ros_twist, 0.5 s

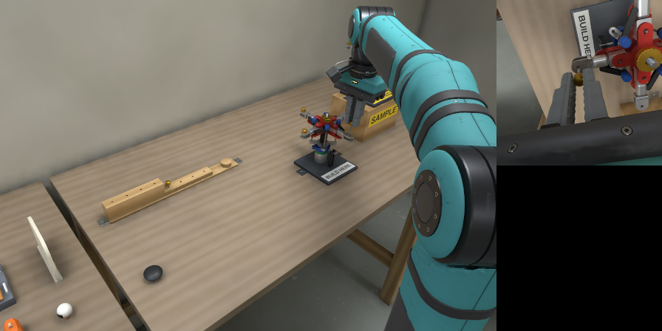R 467 -380 1026, 0 1 -100, 100 0 0, 10. Camera 0 378 1499, 60 -54 -59, -66 -75 2

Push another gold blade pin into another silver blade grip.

twist: {linear: {x: -0.001, y: 0.002, z: -0.002}, angular: {x: 0.00, y: 0.00, z: 0.00}}
gripper: {position: 0.000}
